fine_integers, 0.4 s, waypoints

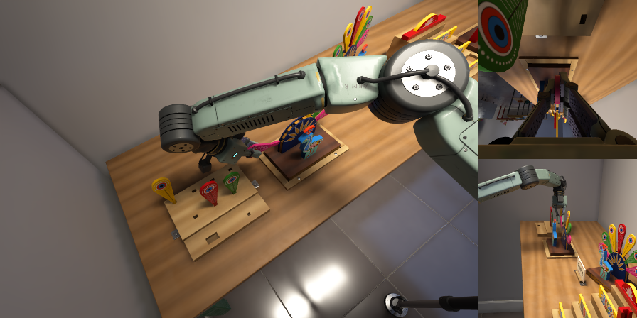R 787 47 108, -15 -60 -79, 97 -24 0, 5. Base. Camera 541 300 602, 44 -35 -83, -72 -68 -9
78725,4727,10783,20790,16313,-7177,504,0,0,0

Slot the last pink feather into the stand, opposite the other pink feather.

78683,4412,10801,20771,16353,-7150,4,-1,-4,-4
